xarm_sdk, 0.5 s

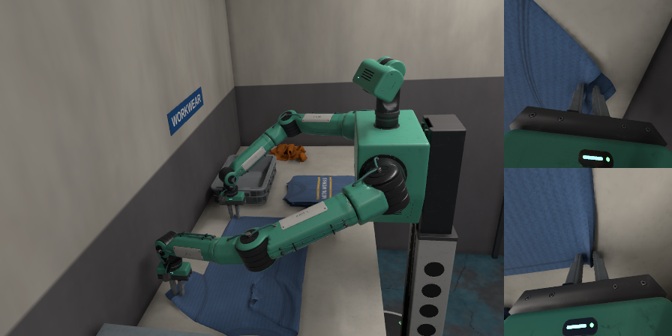R 680 -249 14, -4 0 -100, 100 -1 -4, 19. L 765 261 14, 1 1 -100, 100 1 1, 16. Base. Camera 196 1291 1016, 22 -88 -43, -98 -20 -9
right.set_servo_cartesian([679.5, -249.2, 13.9, -177.9, -0.1, 89.7])
right.set_gripper_position(147)
left.set_servo_cartesian([765.5, 260.5, 14.4, 179.7, -0.3, 90.3])
left.set_gripper_position(124)
base.move(0.0, 0.0, 0.0)

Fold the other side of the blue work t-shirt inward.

right.set_servo_cartesian([672.9, -249.1, 10.8, -177.9, -0.1, 89.7])
right.set_gripper_position(72)
left.set_servo_cartesian([759.3, 260.4, 11.2, 180.0, -0.3, 90.3])
left.set_gripper_position(64)
